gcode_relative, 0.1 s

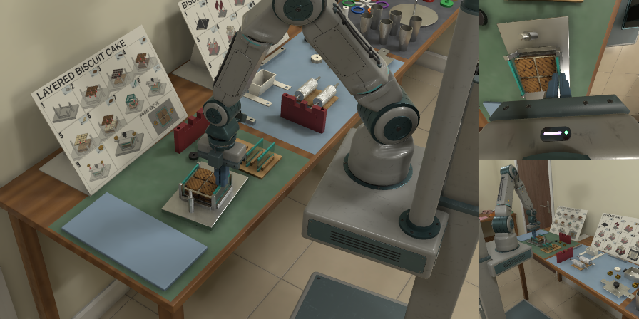R 412 139 875, 1 0 -100, -100 2 -1, 3. Base. Camera -145 1244 1982, 32 -70 -64, -91 -42 1

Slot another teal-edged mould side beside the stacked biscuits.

G91 G1 X0.1 Y0.0 Z-2.0 A0.0 B0.0 C0.0 S0.0
